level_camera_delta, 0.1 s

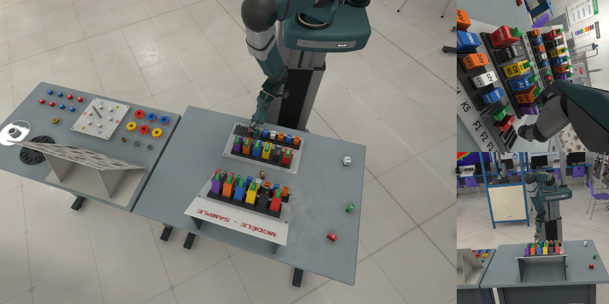R 58 946 707, -44 89 10, -20 1 -98, 27, tips 15 18 125, 15 76 126, 6 43 72. Base. Camera 1044, -4 86 52, 100 5 0

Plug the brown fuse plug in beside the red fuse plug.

R514473454500488499499t500501500i500500500m500500502 B500500500
